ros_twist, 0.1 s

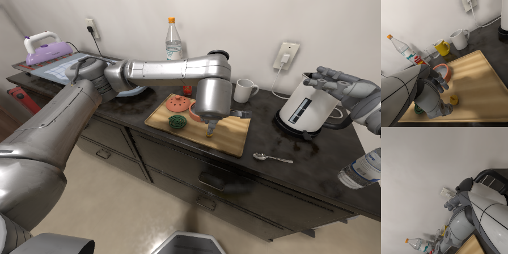R 515 -276 282, 65 76 4, 75 -63 -20, 104, tips 9 -10 133, 25 112 135, 7 113 135, -11 113 131. L 511 -24 70, 4 -1 -100, -100 -7 -4, 36, tips 14 -25 134, 26 -77 136, 7 -77 135, -11 -43 71. Camera 134 6 462, 68 8 -73, 11 -99 0

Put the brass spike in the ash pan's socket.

right_twist: {linear: {x: 0.000, y: 0.000, z: 0.000}, angular: {x: 0.00, y: 0.00, z: 0.00}}
right_gripper: {position: 0.104}
right_thumb: {thumb_x: 0.000, thumb_y: 0.000, thumb_z: 0.000}
right_index: {index_x: 0.000, index_y: 0.000, index_z: 0.000}
right_middle: {middle_x: 0.000, middle_y: 0.000, middle_z: 0.000}
right_ring: {ring_x: 0.000, ring_y: 0.000, ring_z: 0.000}
left_twist: {linear: {x: 0.000, y: 0.002, z: -0.006}, angular: {x: 0.05, y: -0.01, z: 0.01}}
left_gripper: {position: 0.036}
left_thumb: {thumb_x: 0.000, thumb_y: 0.000, thumb_z: 0.000}
left_index: {index_x: 0.000, index_y: 0.000, index_z: 0.000}
left_middle: {middle_x: 0.000, middle_y: 0.000, middle_z: 0.000}
left_ring: {ring_x: 0.000, ring_y: 0.000, ring_z: 0.000}
